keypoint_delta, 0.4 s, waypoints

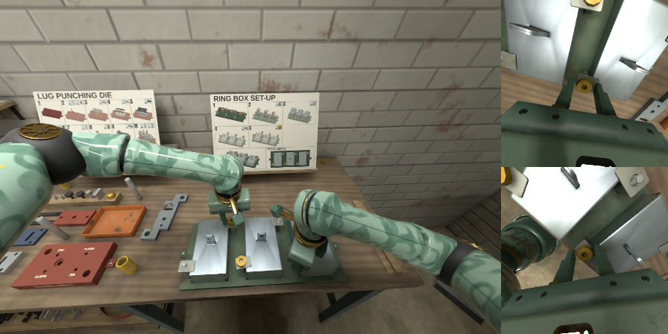R 127 482 189, 0 100 0, 46 0 89, 36. L -59 480 300, -1 100 1, -99 -1 -13, 36. Base. Camera 570, 0 65 76, 100 0 0

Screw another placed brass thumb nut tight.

R500499500530501530470501470 L500499501542501492458500506 B500500500
